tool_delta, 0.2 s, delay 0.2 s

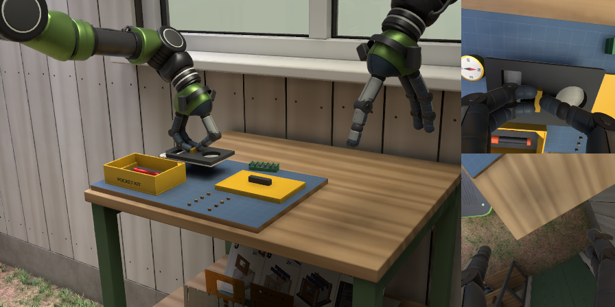R 242 248 866, 0 100 0, 87 0 49, 126, tips 0 -75 146, 12 74 147, -12 74 147. L -90 380 1201, 0 100 0, 83 0 -56, 3, tips 0 10 128, 12 -10 130, -12 -10 130. Base. Camera 1237, -1 31 95, 100 4 0

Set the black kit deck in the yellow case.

R500500500500500500500 L496498471500499515497t500493495i500506497m500507496 B500500500
